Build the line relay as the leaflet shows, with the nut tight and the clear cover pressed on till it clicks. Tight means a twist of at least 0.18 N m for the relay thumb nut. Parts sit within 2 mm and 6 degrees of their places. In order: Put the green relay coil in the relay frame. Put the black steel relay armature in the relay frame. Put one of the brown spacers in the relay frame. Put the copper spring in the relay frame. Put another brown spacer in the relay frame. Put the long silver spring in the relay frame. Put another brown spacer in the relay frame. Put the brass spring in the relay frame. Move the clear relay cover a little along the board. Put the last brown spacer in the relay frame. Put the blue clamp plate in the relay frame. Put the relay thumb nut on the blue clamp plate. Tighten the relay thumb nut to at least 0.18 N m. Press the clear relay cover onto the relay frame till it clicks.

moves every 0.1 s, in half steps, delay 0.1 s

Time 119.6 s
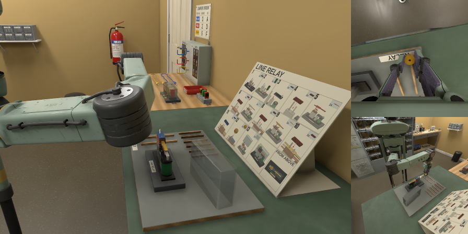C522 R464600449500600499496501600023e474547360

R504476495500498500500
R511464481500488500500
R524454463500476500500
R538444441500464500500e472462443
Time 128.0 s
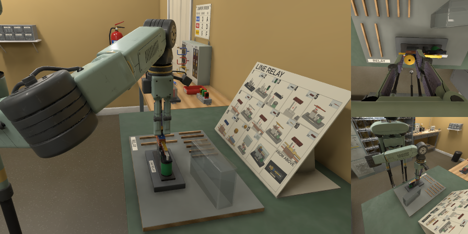C522 R488575412500600501534501406030e456535329

R497500500500372500500e497492500
R498500499501376498500e500502500
R498500499501376498500e496492499
R500500500500374500500e503504502
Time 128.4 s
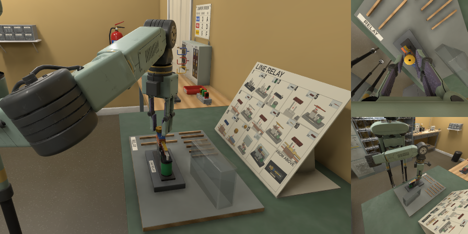C522 R488575412499600501595501469030e456535329

R500500500500376500500e500498500
R500500500500376500500e498496499
R500500497501374498500e497496498
R498500499501374498500e498502496
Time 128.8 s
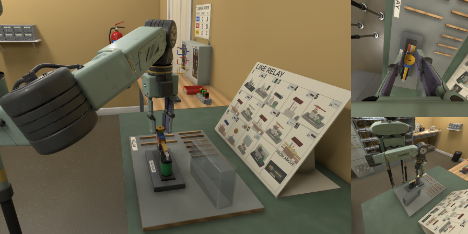C522 R488575412499600500584501554030e456534330

R500500500501376498500e500502500
R501500498500374500500e502502501
R501500498500376500500e502502501
R501500498501376498500e497494500
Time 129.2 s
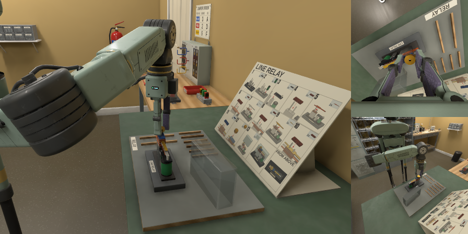C522 R488575411499600500499500600030e456535329

R500500500501376498500e500500500
R500500500500372497500
R502500501500384500486
R502500501500426500500
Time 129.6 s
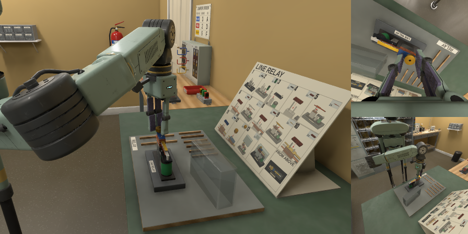C522 R488575411500600501430500571030e457536329

R500500500500470500500
hold
hold
hold
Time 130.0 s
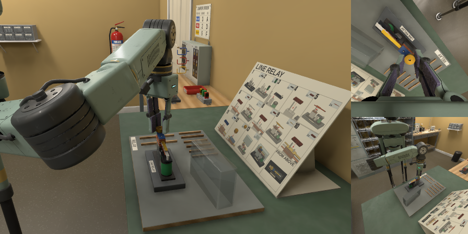C522 R488575411500600501415500553023e458540330

R498500499500500500490
hold
R498500499500510500500
R498500499499552502500
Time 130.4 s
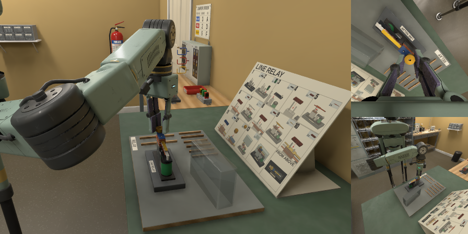C522 R488575411500600501416500555022e458540330

R498500499499596502500
R498500499499622502500e478450496
R498500499499626502500
R498500499499626502500
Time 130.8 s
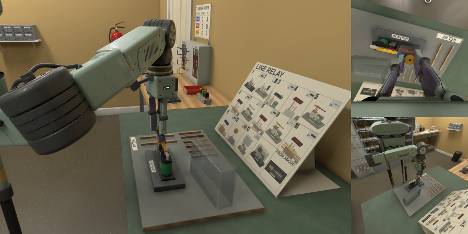C522 R488575411500600500466500594022e456534329

R497500500499628502500
R499500502499628502500e489476502
R499500502499626502500e500498500
R499500502499624502500e500498500
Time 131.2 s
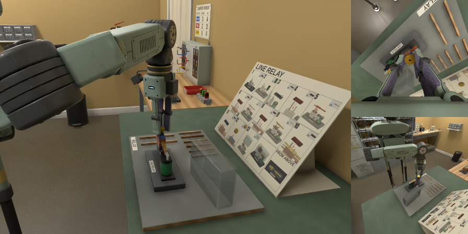C522 R488575411500600500563500578022e452526329

R499500502499624502500e503504500
R500500500499626502500e504508501
R502500501500626503500e503504500
R502500501500626503500e503504500
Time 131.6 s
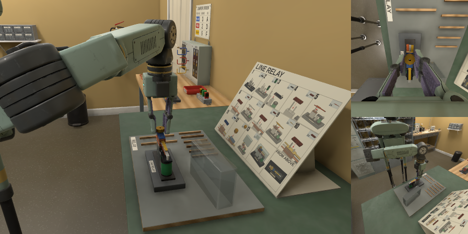C522 R488575412499600500599501512022e452526329

R502500501499626502500e499496502
R502500501499626502500e502504501
R502500501500628500500e500500500
R503500500500626500500e500502497
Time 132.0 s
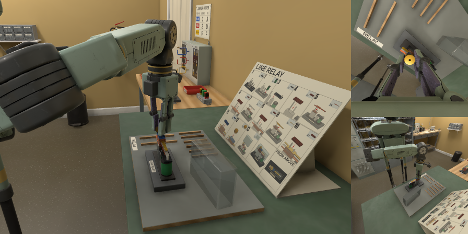C522 R488575412499600501571501429022e452526329

R503500500500624500500e501504498
R503500500499624502500e497496500
R503500500499626502500e500500500
R501500498500628500500e497496498
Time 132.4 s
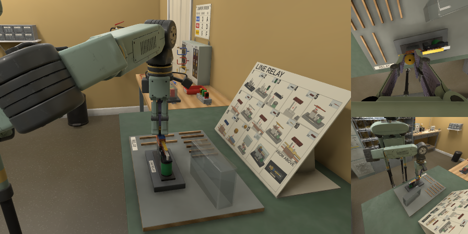C522 R488575412500600501479501402022e452526329

R501500498500628500500e500502497
R501500498499628502500e498498499
R501500498499626502500e498498499
R500500497499628502500
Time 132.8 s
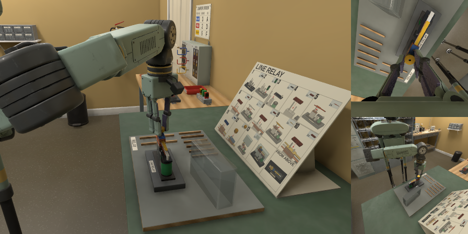C522 R488575412500600501410501457022e452526329

R500500497499616502500
R500500497500576500500e483470503
R500500497500532500500
hold
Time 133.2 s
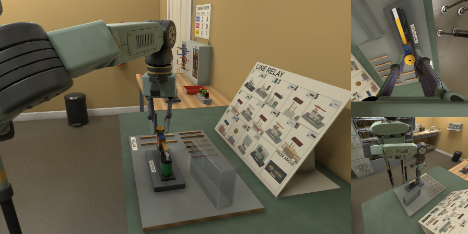C522 R488575412501600501401500510022e449520330

hold
R500500500500500500500
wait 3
R500500500500500500510
R500500500500500500508
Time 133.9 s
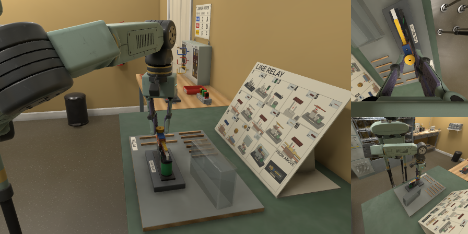C522 R488575412501600501401500512022e449520330

hold
hold
R500500500500496500500
R500500500500458500500
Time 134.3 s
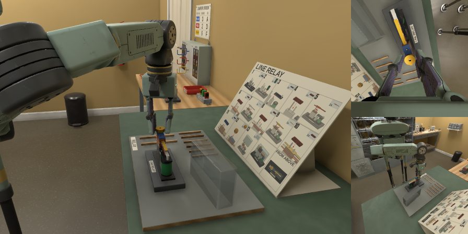C522 R488575411501600501401500512031e449520330

R501500498500410500500
R501500498500382500500
R500500500500374500500e527556497
R499500502501374498500
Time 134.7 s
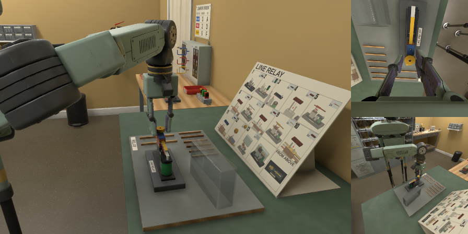C522 R488575411500600501408500461031e452526329

R500500503501376498500
R500500500500376497500e510518503
R500500500500374497500e502498504
R499500502498372499500e499494502
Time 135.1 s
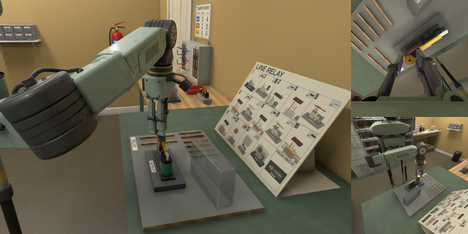C522 R488575412500600502483502401031e456535329

R499502502500372500500e502502501
R499500502500374500500e502502501
R498500499501376498500e497494500
R498500499501372498500e500500500
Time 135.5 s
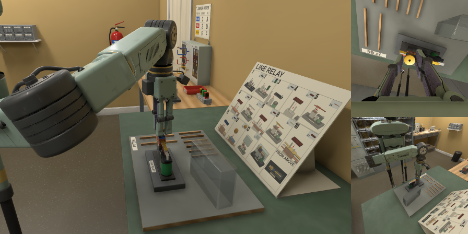C522 R488575412499600501558501418031e456535329

R498500499500374500500e500496500
R500500500500372500500e503502502
R500500500501374498500e497492500
R500500500501376498500e502504501
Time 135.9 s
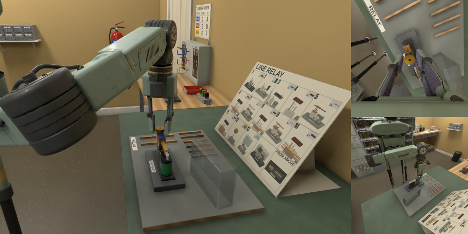C522 R488575412499600500600501495031e456534329

R498500499501376498500e498498499
R500500500500372500500e503508500
R501500498500376500500e498496499
R500500500501374498500e500500500
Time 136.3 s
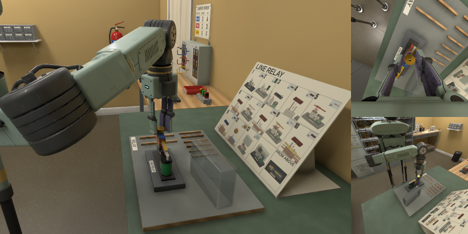C522 R488575411499600500566500575031e456534329

R501500498501374498500e495494496
R500500497501374498500e500504500
R501500498498374499500e500500500
R500500500500374497500
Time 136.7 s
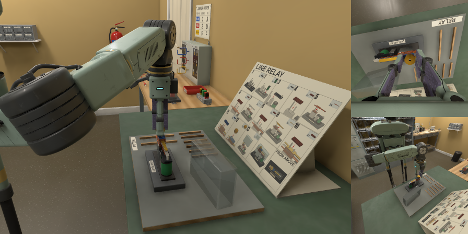C522 R488575411500600501483499599031e456534329

R502500501501380498485e512526504
R502500501500414500500
R501500498500460500500
hold
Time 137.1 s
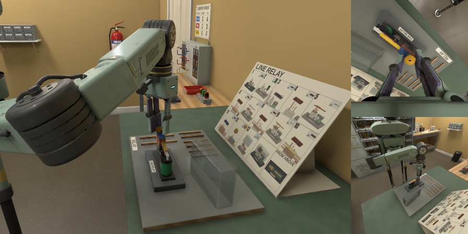C522 R488575411500600501416500554024e458539330

R501500498
hold
R501500498500502500490
hold
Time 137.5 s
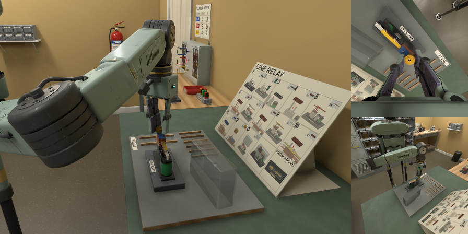C522 R488575411500600501415500553023e458539329

R501500498500506500500
R501500498499542502500
R500500497499590502500
R500500497499618502500
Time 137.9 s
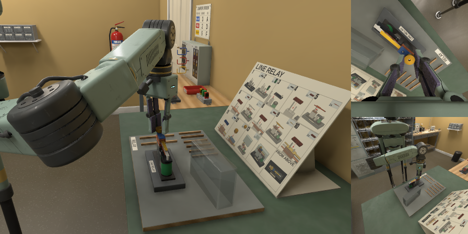C522 R488575411500600501421500562023e457538329

R500500497499628502500
R498500499499630502500
R498500499499630502500
R498500499499628502500e490476503
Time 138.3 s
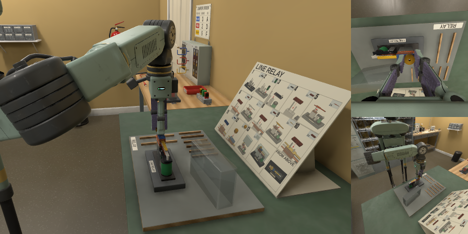C522 R488575412500600501506499600023e452527329

R498500499499626502500e502500501
R498500499499628504500e500498503
R500500500499628504500e502502501
R500500500500628503500e499498502
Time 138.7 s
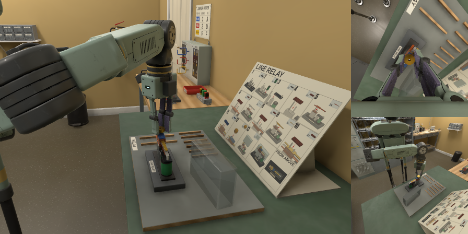C522 R488575412500600501575500566023e452526329

R500500500499630502500e502500501
R500500500499624502500e502502501
R500500500500628503500e500500500
R500500500500624503500e502502501
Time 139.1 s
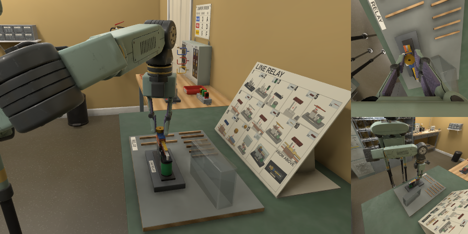C522 R488575412500600501596500472023e452526329

R500500500500628503500e499496502
R500500500500626503500e502502501
R502500501500628503500e500500500
R502500501500624503500e500500500
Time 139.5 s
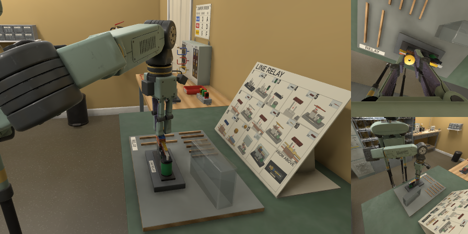C522 R488575412500600501547501412023e452526329

R503500500502624501500e501504498
R501500498502628501500e501504498
R501500498500626500500e501506498
R501500498500626500500e503506500
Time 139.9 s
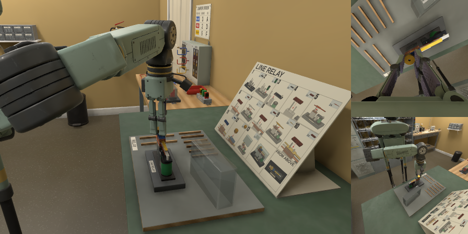C522 R488575411500600501461501408023e452526329

R501500498499626502500e500500500
R501500498499624502500
R501500498499624502500
R501500498500586500500e482464504
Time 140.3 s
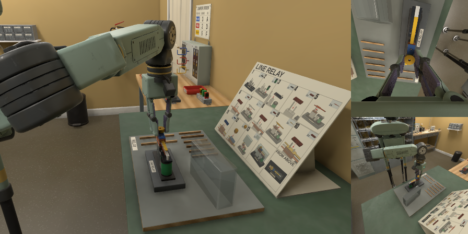C522 R488576411500600501404500473023e451525329

R501500498500538500500
hold
hold
R501500498500500500510
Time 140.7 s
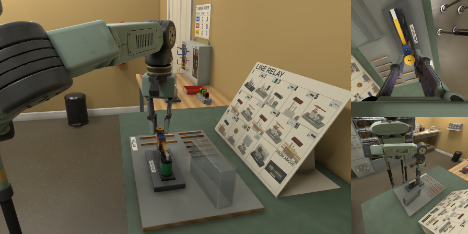C522 R488576411500600501401500512023e449520330

R501500498500500500507
hold
hold
R500498500500496500500
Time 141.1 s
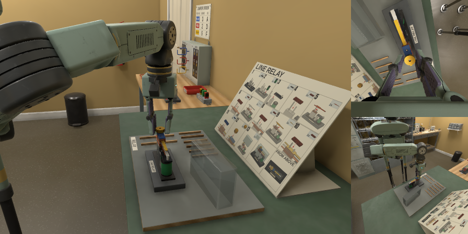C522 R488576411500600501401500512033e449520330

R500498500500458500500
R502500501500412500500
R502502501500382500500
R502502501501374498500e527558497
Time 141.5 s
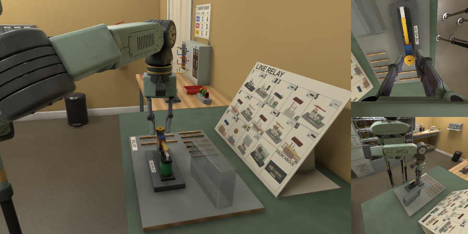C522 R488575411500600501404500472030e452526329

R499500502501374498500
R499500502500374500500
R499500502498374499500e510518503
R499500502501376498500e506510502
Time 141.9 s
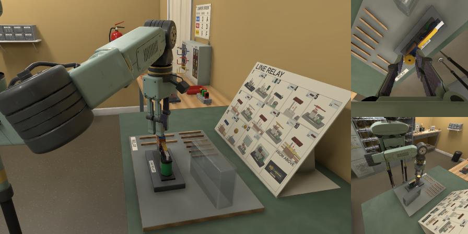C522 R488575411500600501453501412030e456534329

R500500500501376498500e500496503
R500500500501374498500e498498499
R500500500501376498500e499494502
R497500500500374500500e502500501
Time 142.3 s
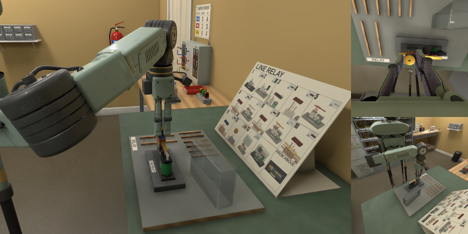C522 R488575412499600502539502408030e456535329

R498500499498376499500e502500501
R498502499501376498500e502504501
R500500500501374498500e500500500
R500500500501374498500e497492500
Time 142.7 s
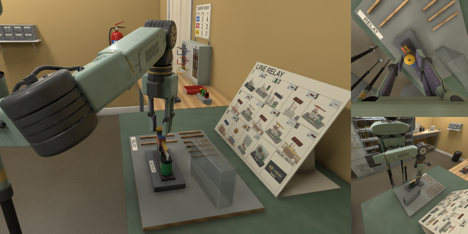C522 R488576412499600501599501483030e456535329

R500500500500374500500e500498503
R498500499500374500500e499496502
R500500500501376498500e502504501
R501498498501376498500e497494498
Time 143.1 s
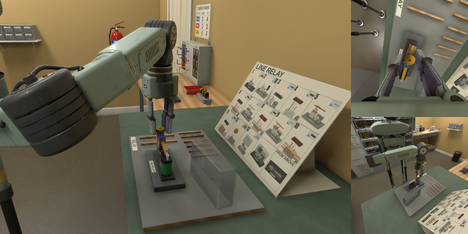C522 R488576412499600500581501558030e456534329

R498500499501374498500e501506498
R500500497500374500500e498498499
R500502500500372500500e503508500
R503500500501374498500e497496498
